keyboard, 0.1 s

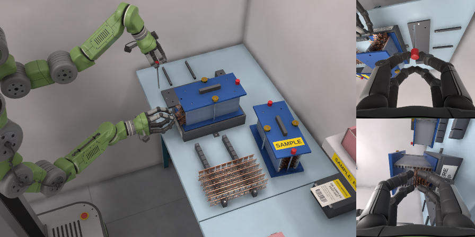R -65 1167 1008, 95 1 32, 3 99 -13, 6, tips 19 -10 145, 18 12 145, -18 12 145, -18 -10 145. L -102 1028 1195, 41 91 7, -17 0 99, 12, tips 19 12 146, 18 -16 146, -18 -6 146, -18 4 146. Base. Camera 1278, -2 76 65, 100 3 0

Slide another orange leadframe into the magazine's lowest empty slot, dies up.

R> d6 f4 s22 k8 e1 l1 z5 index 0 1 1 L> x12
